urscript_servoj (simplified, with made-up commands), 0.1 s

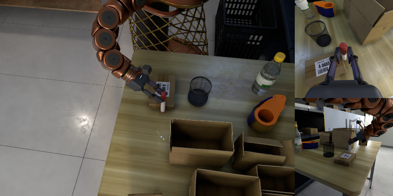R joints 61 27 18 5 47 32 69, 357 -643 114, 81 19 -56, 24 -97 1, 19. Torso joints 560. Camera 631 -1029 891, -34 39 -86, 79 61 -4
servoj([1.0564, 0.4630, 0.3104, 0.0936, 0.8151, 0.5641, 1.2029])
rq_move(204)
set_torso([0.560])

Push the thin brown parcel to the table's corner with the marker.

servoj([1.0565, 0.4604, 0.3123, 0.0949, 0.7992, 0.5676, 1.1985])
rq_move(254)
